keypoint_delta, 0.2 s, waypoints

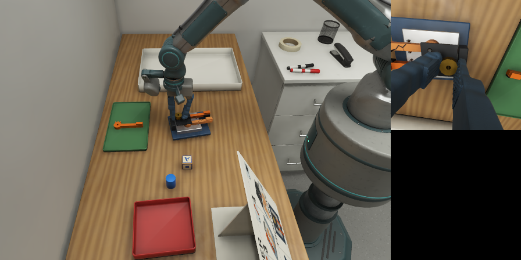R -55 670 706, -1 100 0, -100 -1 0, 23. Base. Camera 736, 2 73 69, 100 -3 0

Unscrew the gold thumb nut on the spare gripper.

R501500493485499519514499483 B500500500
